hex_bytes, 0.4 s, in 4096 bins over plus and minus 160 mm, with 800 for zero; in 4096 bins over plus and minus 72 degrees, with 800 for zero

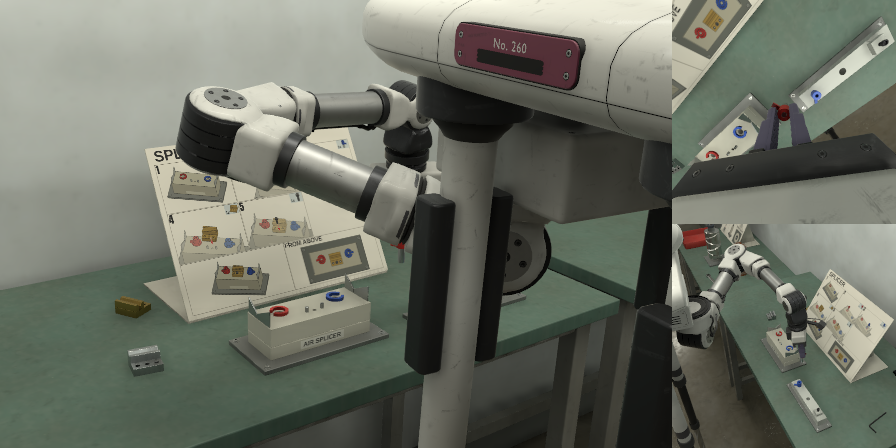R 119 446 1243, 0 99 15, 99 -2 10, 16. Base. Camera 595, 1 33 94, 100 -2 0

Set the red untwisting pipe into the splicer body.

67A30B7BB8887F2537FEE800800800
